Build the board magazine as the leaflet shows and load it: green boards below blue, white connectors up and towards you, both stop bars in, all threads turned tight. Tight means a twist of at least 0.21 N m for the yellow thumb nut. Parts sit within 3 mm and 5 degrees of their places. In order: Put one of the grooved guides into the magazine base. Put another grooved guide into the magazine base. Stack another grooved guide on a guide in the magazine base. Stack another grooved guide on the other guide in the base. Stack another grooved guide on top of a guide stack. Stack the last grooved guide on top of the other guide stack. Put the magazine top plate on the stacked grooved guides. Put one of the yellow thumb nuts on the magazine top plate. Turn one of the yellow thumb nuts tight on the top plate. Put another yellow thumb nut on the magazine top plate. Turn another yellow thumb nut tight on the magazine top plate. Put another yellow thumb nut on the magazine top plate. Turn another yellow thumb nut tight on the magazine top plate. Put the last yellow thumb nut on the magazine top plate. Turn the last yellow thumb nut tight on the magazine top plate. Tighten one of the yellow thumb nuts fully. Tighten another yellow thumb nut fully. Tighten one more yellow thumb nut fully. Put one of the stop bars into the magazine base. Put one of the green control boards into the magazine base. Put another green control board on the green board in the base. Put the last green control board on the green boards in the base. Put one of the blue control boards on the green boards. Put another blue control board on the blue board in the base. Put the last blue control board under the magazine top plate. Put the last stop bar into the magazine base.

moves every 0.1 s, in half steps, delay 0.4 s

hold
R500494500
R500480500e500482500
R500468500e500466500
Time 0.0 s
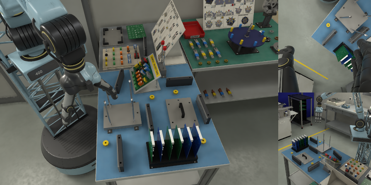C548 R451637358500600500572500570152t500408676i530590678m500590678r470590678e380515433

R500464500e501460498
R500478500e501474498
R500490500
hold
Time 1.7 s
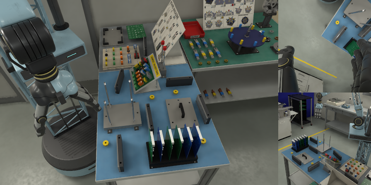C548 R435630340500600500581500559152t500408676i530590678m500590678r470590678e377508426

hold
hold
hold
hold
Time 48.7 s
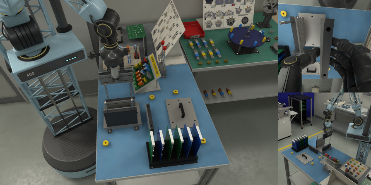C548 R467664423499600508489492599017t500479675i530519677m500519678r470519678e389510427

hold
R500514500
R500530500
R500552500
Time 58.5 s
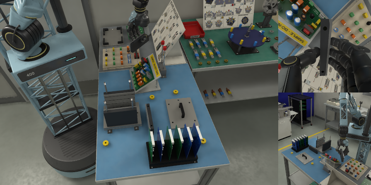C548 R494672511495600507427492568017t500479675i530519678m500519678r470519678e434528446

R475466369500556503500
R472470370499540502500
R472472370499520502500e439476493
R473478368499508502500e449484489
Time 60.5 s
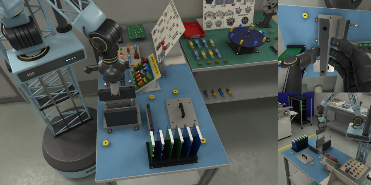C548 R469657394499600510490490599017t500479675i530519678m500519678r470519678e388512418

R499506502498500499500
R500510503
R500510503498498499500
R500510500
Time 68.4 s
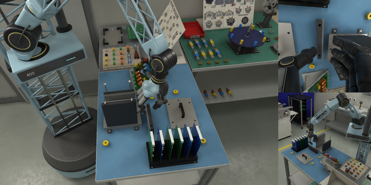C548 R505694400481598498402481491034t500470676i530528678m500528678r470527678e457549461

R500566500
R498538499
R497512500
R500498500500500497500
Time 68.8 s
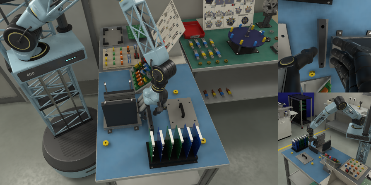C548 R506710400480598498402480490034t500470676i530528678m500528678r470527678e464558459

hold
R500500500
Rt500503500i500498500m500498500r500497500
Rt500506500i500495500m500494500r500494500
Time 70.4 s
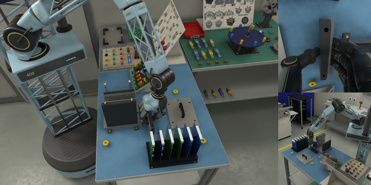C548 R506720400481598497402481490018t500478676i530520678m500520678r470520678e467564458

R517380497501468498500
R517366500501450498500
R507364505501436498500
R485372511500430500500e419412521
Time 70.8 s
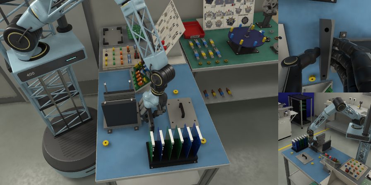C548 R506712400482598497402482488017t500479676i530519678m500519678r470519678e465560458

R467384516500430500500e411412523
R448402525500434500500
R432418530500438500500
R419434536502440501500
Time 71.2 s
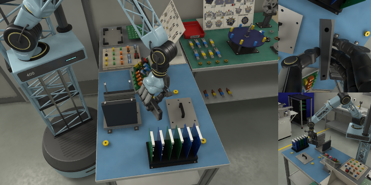C548 R508685400486599492413484453017t500479676i530519678m500519678r470519678e452543460

R414448542502440501500
R406462546502440501500
R396478557502436501500
R395488563502434501500
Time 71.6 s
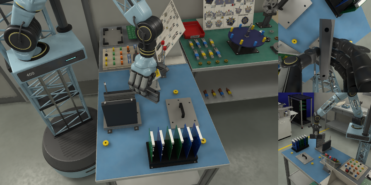C548 R497666405492599486444484419017t500479676i530519678m500519678r470519678e432525464

R411498557502444501500
R437504544500458503500
R467506526500478503500
hold
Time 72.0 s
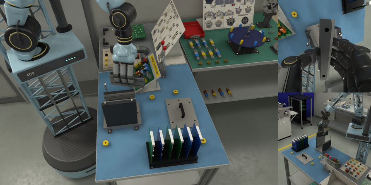C548 R478660416499599485485485402017t500479676i530519678m500519678r470519678e407511462

R499500502502500501500
hold
hold
hold
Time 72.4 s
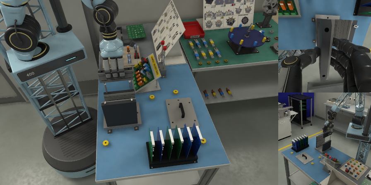C548 R466660424502599485510484402017t500479676i530519678m500519678r470519678e392506461

R500502500
R500506500
R500510500
R500510500
R500510500
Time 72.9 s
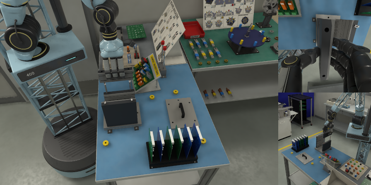C548 R466660424502599485510485402017t500479676i530519678m500519678r470519678e393506461

R500510500
R500510500
R500510500
R500506500
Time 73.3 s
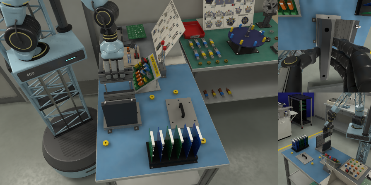C548 R467662424502599485510485402017t500479676i530519678m500519678r470519678e395506461

hold
hold
R498514499498500499500
R500534500
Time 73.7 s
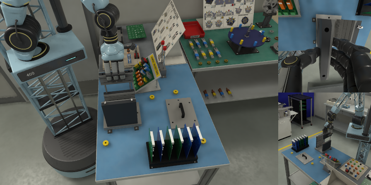C548 R467665424502599485510485402017t500479676i530519678m500519678r470519678e397507462

R500556500
R500566500
R500560500
R500544500
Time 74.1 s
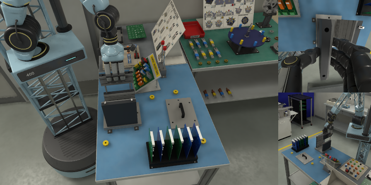C548 R466667424502599485510485402017t500479676i530519678m500519678r470519678e398507462

R500530500
R500522500
R500512500
hold
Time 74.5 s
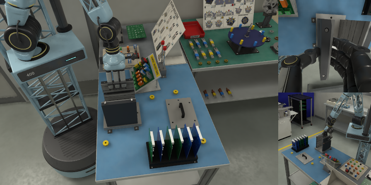C548 R467680424502599484510484402017t500479676i530519678m500519678r470519678e410512462

hold
R500500500t500519493i500491497m500490497r500490497
Rt500506498i500497499m500497499r500496499
Rt500499500i500501500m500501500r500501500
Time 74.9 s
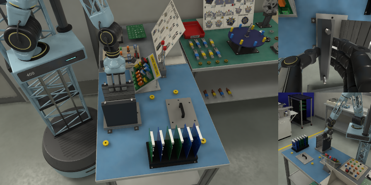C548 R467684424502599484510484402017t500479676i530519678m500519678r470519678e415514462

hold
Rt500499500i500501500r500501500
Rm500501500
Rt500497500i500503500m500503500r500503500
Rt500494500i500506500m500507500r500507500
Rt500493500m500505500
Rt500496500i500503500r500503500
Rt500499500
hold
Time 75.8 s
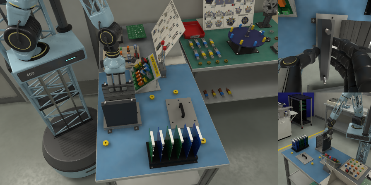C548 R467684424502599484510484402023t500476676i530522678m500522678r470522679e415514462

R500496500
R500472500
R503442500500498500500
R513410499500490500500
R530400499502478501500
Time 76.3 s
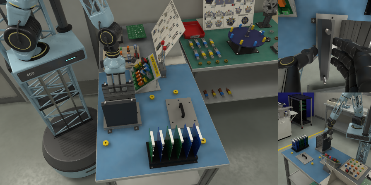C548 R467684424502599484510484402033t500471676i530527678m500527678r470527679e415515462

R571426496502458501500
R609464494503440502500
R633500491503432502500
R637520489504430501500
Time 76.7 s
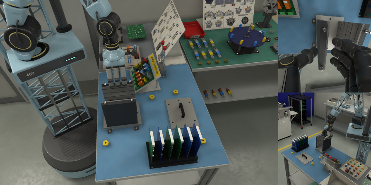C548 R468670424503599485515484402033t500471676i530527678m500527678r470527679e405510462

R630532486503428500500
R626540484503428500500
R626550484503430500500
R623556482503430500500
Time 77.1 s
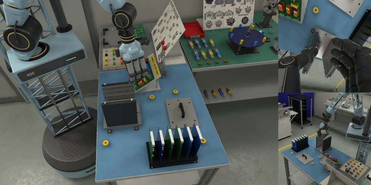C548 R491664423507599489553487416033t500471676i530527678m500527678r470527679e407511458

R619562481503430500500e592580435
R617568480503430500500
R614574480500436500500
R604574478500446500500
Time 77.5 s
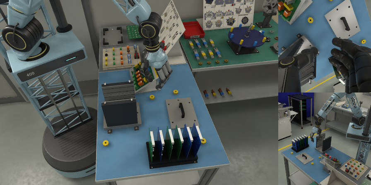C548 R516673420509599495587489452033t500471676i530527678m500527678r470527679e427522447

R582562484501466498500
R558548487
R529526494
hold
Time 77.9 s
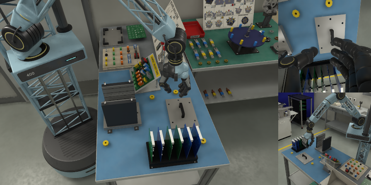C548 R540686416508600500600492497033t500471676i530527678m500527678r470527679e445540435

hold
hold
R500520500t500502500i500498500m500498500r500497500
R499544502t500503499i500499499r500498499
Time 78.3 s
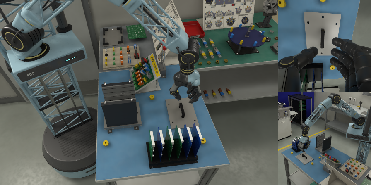C548 R550694414508600501599492507033t500471676i530527678m500527678r470527679e455553429

R497566500499500502500t500509498i500496499m500495499r500495499
R497576500t500502500i500498500m500498500r500498500
R499576502t500505499i500498500m500497499r500497499
R499572502t500498501i500500501m500500501r500500501
